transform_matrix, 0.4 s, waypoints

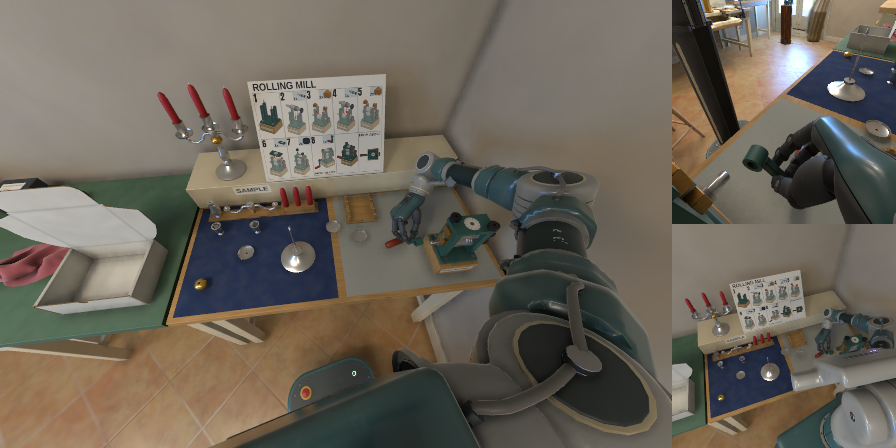R 397 -355 70, -57 -3 -82, -6 100 1, 4, tips 14 36 124, 25 55 125, 1 54 125, -10 43 56, -22 42 51. Camera 122 -28 665, 55 -18 -82, -31 -95 0
matrix: -0.823 -0.056 -0.566 0.397 -0.050 0.998 -0.026 -0.355 0.567 0.007 -0.824 0.070; gripper: 0.004; thumb: 0.014 0.036 0.124; index: 0.025 0.055 0.125; middle: 0.001 0.054 0.125; ring: -0.010 0.043 0.056; little: -0.022 0.042 0.051

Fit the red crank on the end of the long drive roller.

matrix: -0.749 0.203 -0.630 0.383 0.153 0.979 0.134 -0.372 0.644 0.004 -0.765 0.070; gripper: 0.000; thumb: 0.014 0.065 0.111; index: 0.020 0.039 0.118; middle: 0.005 0.038 0.115; ring: -0.010 0.042 0.056; little: -0.021 0.041 0.051
